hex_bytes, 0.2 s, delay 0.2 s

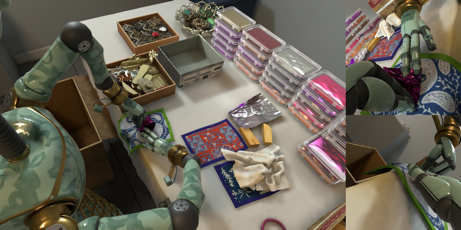R -10 751 406, -18 94 30, -64 -34 69, 25, tips 47 87 62, 22 120 82, 4 129 86. L -85 712 491, 10 99 -13, -97 13 21, 0, tips 11 -36 105, 14 -44 106, 6 -37 54. Camera 1476, 5 79 61, 100 -6 0

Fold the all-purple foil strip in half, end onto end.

7F47F97FF800800800B17800800800800800800800800800800800800800800800FFF800800800800800800800800800
